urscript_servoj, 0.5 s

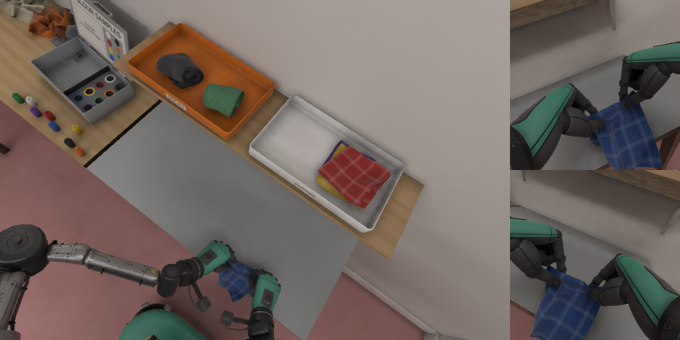R joints 40 41 -50 116 20 -54 63, 529 -39 86, 19 40 -90, 97 8 24, 0, tips 15 39 126, 17 53 126, 7 45 63, -10 43 56, -22 42 51. L joints 73 50 -88 118 17 -49 94, 519 34 85, 20 -40 -90, -97 6 -24, 0, tips 15 -38 125, 17 -53 126, 7 -45 63, -10 -43 56, -22 -42 51. Torso joints 222. Base. Camera 443 16 978, 38 15 -91, 58 -81 11
servoj([0.6911, 0.7112, -0.8773, 2.0282, 0.3523, -0.9388, 1.1043]) # right
rq_move(255) # right
set_thumb([0.015, 0.039, 0.126]) # right
set_index([0.017, 0.053, 0.126]) # right
set_middle([0.007, 0.045, 0.063]) # right
set_ring([-0.010, 0.043, 0.056]) # right
set_little([-0.022, 0.042, 0.051]) # right
servoj([1.2711, 0.8674, -1.5419, 2.0585, 0.2968, -0.8489, 1.6460]) # left
rq_move(255) # left
set_thumb([0.015, -0.038, 0.125]) # left
set_index([0.017, -0.053, 0.126]) # left
set_middle([0.007, -0.045, 0.063]) # left
set_ring([-0.010, -0.043, 0.056]) # left
set_little([-0.022, -0.042, 0.051]) # left
set_torso([0.222])
set_base([0.000, 0.000, 0.0000])

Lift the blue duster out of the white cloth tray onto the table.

servoj([0.6793, 0.7267, -0.8985, 2.0288, 0.3349, -0.9127, 1.1342]) # right
set_thumb([0.019, 0.072, 0.110]) # right
set_index([0.022, 0.023, 0.111]) # right
set_middle([0.007, 0.045, 0.062]) # right
set_ring([-0.010, 0.044, 0.055]) # right
set_little([-0.021, 0.041, 0.051]) # right
servoj([1.2446, 0.8702, -1.5425, 2.0545, 0.2775, -0.8311, 1.6636]) # left
set_thumb([0.019, -0.069, 0.111]) # left
set_index([0.023, -0.021, 0.110]) # left
set_little([-0.021, -0.042, 0.051]) # left
